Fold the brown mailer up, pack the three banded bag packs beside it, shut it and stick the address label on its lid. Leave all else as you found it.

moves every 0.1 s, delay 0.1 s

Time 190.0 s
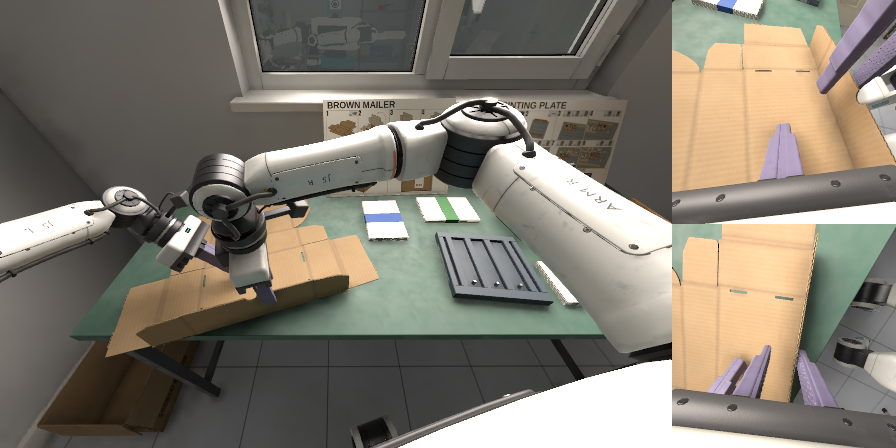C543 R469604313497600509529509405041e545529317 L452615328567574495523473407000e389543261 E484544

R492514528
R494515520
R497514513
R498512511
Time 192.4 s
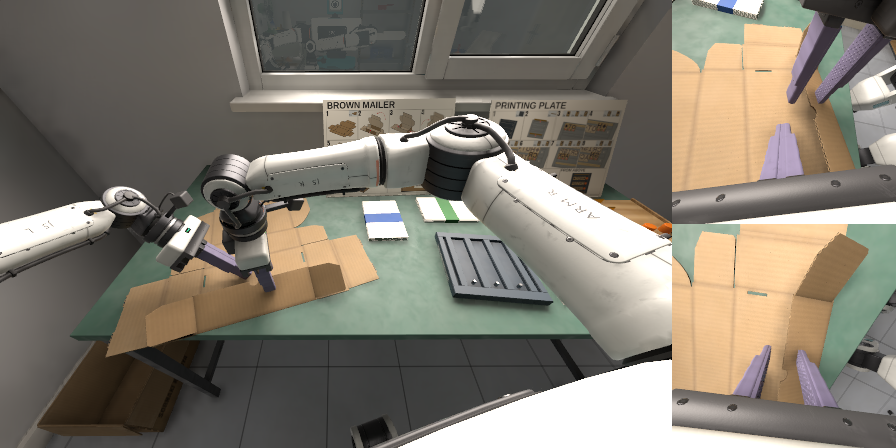C543 R466610322497600508529508405041e542534316 L452615328567574496524473407000e389544261 E484544

hold
hold
hold
hold
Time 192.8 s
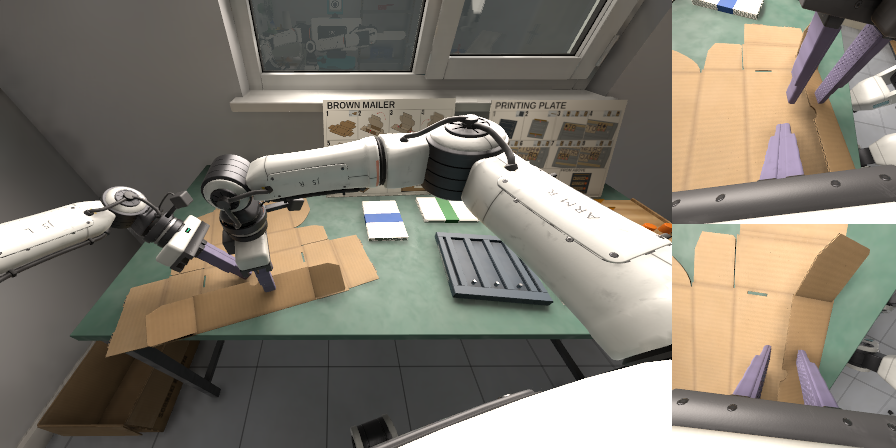C543 R466610322497600508529508405041e542534316 L452615328567574496524473407000e389544261 E484544

hold
hold
hold
hold
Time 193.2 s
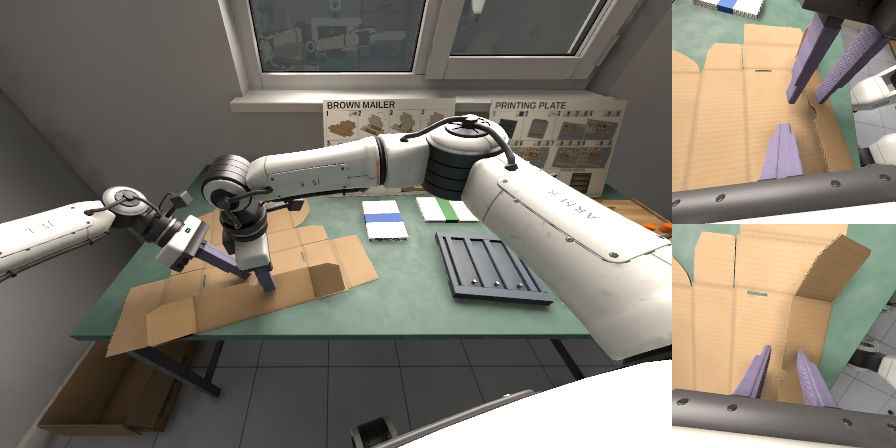C543 R466610322497600508529508405041e542534316 L452615328567574496524473407000e389544261 E484544

R500499503
R501493499
R503488491
R506486482 L500507495
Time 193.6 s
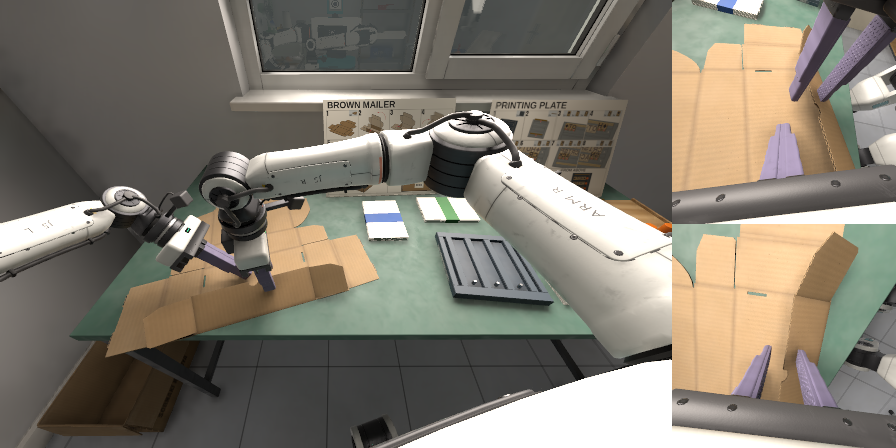C543 R466608320497600509528509405040e543533316 L452615328567574495523473407000e389543261 E484544

R508490475 L494499493
R508497472500500499460 L486490488
R508501473496500498500 L474483481499501500500
R507504476493500498500 L465480475
